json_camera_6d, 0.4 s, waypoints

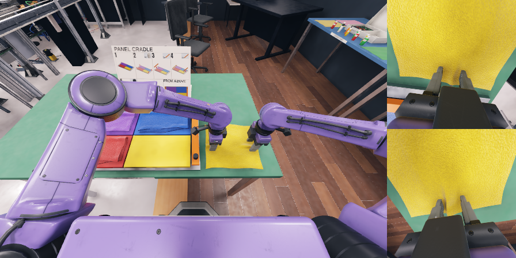R 279 74 618, 0 58 81, 1 -81 58, 43. L 90 72 619, 0 58 81, -1 81 -58, 42. Base. Head 0 54. Camera 560, 0 -58 -81
{"right": {"position": [0.279, 0.074, 0.618], "rotation": [-1.000, -0.010, 0.012, 0.015, -0.812, 0.584], "gripper": 0.043}, "left": {"position": [0.090, 0.072, 0.619], "rotation": [1.000, 0.013, -0.006, -0.014, 0.814, -0.580], "gripper": 0.042}, "base": [0.000, 0.000, 0.000], "head": [0.002, 0.949]}

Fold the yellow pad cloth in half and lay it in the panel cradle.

{"right": {"position": [0.279, 0.075, 0.620], "rotation": [-1.000, -0.009, 0.005, 0.011, -0.804, 0.594], "gripper": 0.036}, "left": {"position": [0.090, 0.073, 0.622], "rotation": [1.000, 0.011, -0.009, -0.014, 0.804, -0.594], "gripper": 0.037}, "base": [0.000, 0.000, 0.000], "head": [0.002, 0.948]}
